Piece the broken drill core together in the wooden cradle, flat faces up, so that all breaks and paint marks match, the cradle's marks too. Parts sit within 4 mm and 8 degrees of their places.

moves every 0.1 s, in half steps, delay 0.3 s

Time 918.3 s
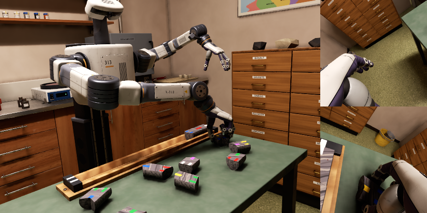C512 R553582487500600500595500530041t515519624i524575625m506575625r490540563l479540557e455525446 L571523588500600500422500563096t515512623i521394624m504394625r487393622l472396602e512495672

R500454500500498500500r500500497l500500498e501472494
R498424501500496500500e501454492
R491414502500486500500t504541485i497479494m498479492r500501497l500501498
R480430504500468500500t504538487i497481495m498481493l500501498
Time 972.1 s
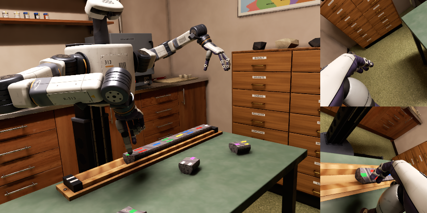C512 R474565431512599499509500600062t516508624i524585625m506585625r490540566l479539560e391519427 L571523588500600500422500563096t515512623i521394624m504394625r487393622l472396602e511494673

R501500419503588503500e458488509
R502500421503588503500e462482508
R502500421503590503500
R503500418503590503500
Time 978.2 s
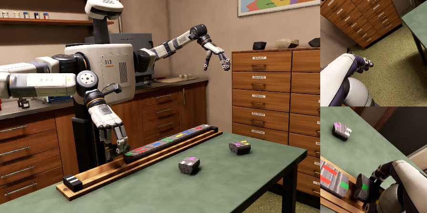C512 R461568440500600500568500426041t515519624i524575625m506576625r490543556l478541551e363512435 L571523588500600500422500563096t515512623i521394624m504394625r487393622l472396602e512494673

R500520503t504536488m499482494
R500536503t504537487i497480495
R501542502
R503540503
R504532505
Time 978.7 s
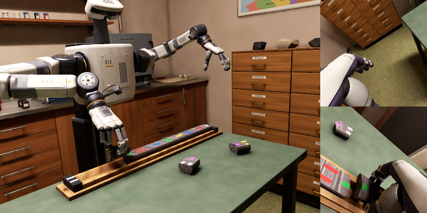C512 R461572441500600500568500426041t515519624i524575625m506575625r490543556l478541551e364513434 L571523588500600500422500563096t515512623i521394624m504394625r487393622l472396602e512494673

R504522505t504539486i498479494m500481493
R504512505
R504504505i499479495
R503500503
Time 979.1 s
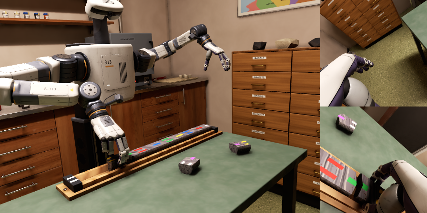C512 R461579441500600500568500426041t515519624i523575625m506575625r490543556l478541551e366515434 L571523588500600500422500563096t515512623i521394624m504394625r487393622l472396602e512494673

R501500502t504540485i498478495
hold
hold
Rt502521495i499489498m500490497
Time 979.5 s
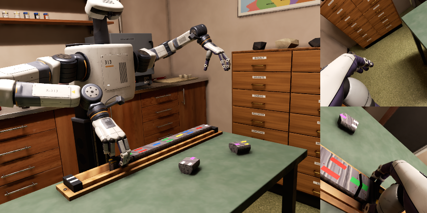C512 R462579442500600500568500426041t515519624i524575625m506575625r490543556l478541551e367516433 L571523588500600500422500563096t515512623i521394624m504394625r487393622l472396602e512494673

Rt500499500i501500500m500499500
Rt500498500i501502500m500502500
Rt500497500i500504500m500504500
Rt500490500i500510500m500510500r500499502l500499501
Rt500489500i499511500m500512500r501496503l501497503
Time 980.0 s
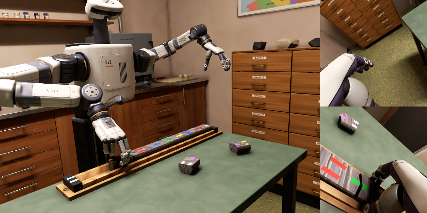C512 R462579442500600500568500426044t515517624i524576626m506576625r490543556l478541551e367516433 L571523588500600500422500563096t515512623i521394624m504394625r487393622l472396602e512494673

Rt500493500i500506500m500506500r500499505l501498505
Rt500499500i500500499m500501500r500499504
R500496500i500498500m500497500r500501505l500500502
R500486500m500498500l500501503
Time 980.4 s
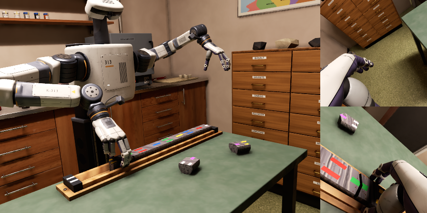C512 R462579442500600500568500426064t514507624i524586626m506587625r490541558l478539553e367516433 L571523588500600500422500563096t515512623i521394624m504394625r487393622l472396602e512494673

R502464499r500500503l500500504
R506438501t501501500r500500502l500500503
R515430506
R533446515r500499501
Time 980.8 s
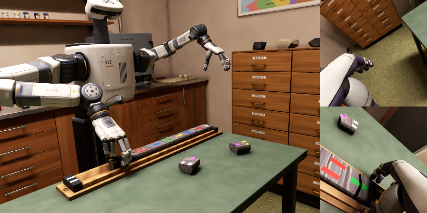C512 R462578442500600500568500426062t514508624i524585626m506585625r490541564l478539557e366515434 L571523588500600500422500563096t515512623i521394624m504394625r487393622l472396602e512494673

R544474526r500499501l501500500
R543494537501502502500e572508475
R533502540
R518504532
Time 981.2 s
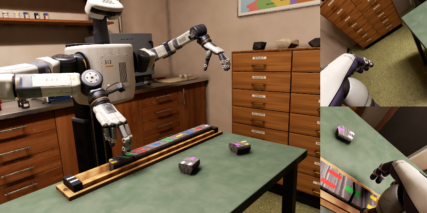C512 R466567443500600500568500427062t515508624i524585626m506585625r490540565l478539559e372515431 L571523588500600500422500563096t515512623i521394624m504394625r487393622l472396602e512494673

R507502518
R501502507
hold
hold
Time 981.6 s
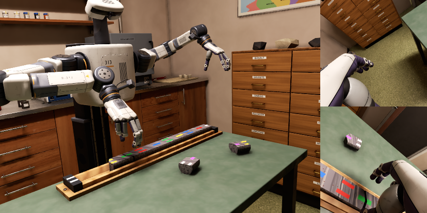C512 R471567450500600500567500426062t515508624i524585626m506585625r490540566l479539559e381516428 L571523588500600500422500563096t515512623i521394624m504394625r487393622l472396602e512495672

hold
R504516505
R508534509
R510550512500498497500
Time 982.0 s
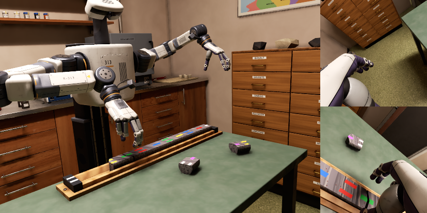C512 R471567450500600500567500426062t515508624i524585626m506585625r490540566l479539559e381516428 L571523588500600500422500563096t515512623i521394624m504394625r487393622l472396602e512495672

R509552511
R506544508
R503532503500500500500
R500518500
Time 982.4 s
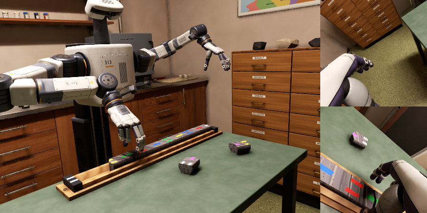C512 R473575452501600500568500426062t515509624i524585626m506585625r490540566l479539559e383520428 L571523588500600500422500563096t515512623i521394624m504394625r487393622l472396602e512495672

hold
hold
hold
Rt500506500i500495500m500494500
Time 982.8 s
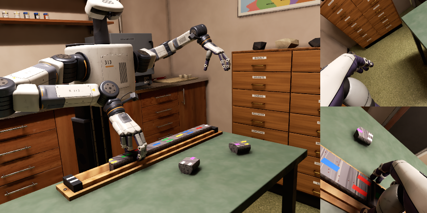C512 R473579453501600500568500426062t515509624i524585626m506585625r490540566l479539559e384522428 L571523588500600500422500563096t515512623i521394624m504394625r487393622l472396602e512495672

Rt500512500i500489500m500488500
Rt500512500i500489500m500488500
Rt500506500m500497500
Rt500509498i499496499m500496498r500500499
Rt502526493i498489497m500488495r500500497l500500498
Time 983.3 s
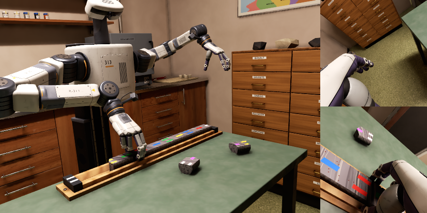C512 R473579453501600500568500426045t515517625i524577626m506577626r490540566l479539559e384522428 L571523588500600500422500563096t515512623i521394624m504394625r487393622l472396602e512495672

Rt504541485i498480495m499480493
Rm499480493r500500497l501500497
Rt504542484i498476494m499476492r500500497
R500498500i498475494l501501498
R499498498r500500497l500500498
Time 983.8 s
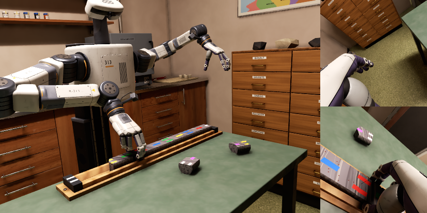C512 R473579453501600500568500426041t515520624i523576625m506576625r490540563l479539557e384522428 L571523588500600500422500563096t515512623i521394624m504394625r487393622l472396602e512495672

R496498495t504543483i498476494l500500498
R493498495t504543483i498477494m499478492r500500497l500500498
R495500497t504541484i498478494m499479493l500501498
R497500497t504540485i498479495r500501498l500501498
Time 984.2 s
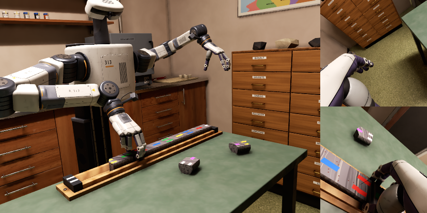C512 R473579452501600500568500426041t515519624i524575625m506575625r490540560l479540555e384522428 L571523588500600500422500563096t515512623i521394624m504394625r487393622l472396602e512495672

Rt504538486i498480495m500480493
Rl500501499
Rt503537487m500481494r499501499l500501499
hold
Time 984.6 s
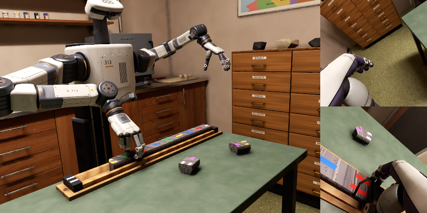C512 R472579452501600500568500426041t515519624i524575625m506575625r491540558l479540552e382521428 L571523588500600500422500563096t515512623i521394624m504394625r487393622l472396602e512495672

hold
Rt501520495i499490498m499490497
Rt501500500i499500500m500499500r501500500
Rt500498500i500502500m500502500
Rt500496500i500504500m500504500
Rt500489500i500510500m500510500r500499502l500499501
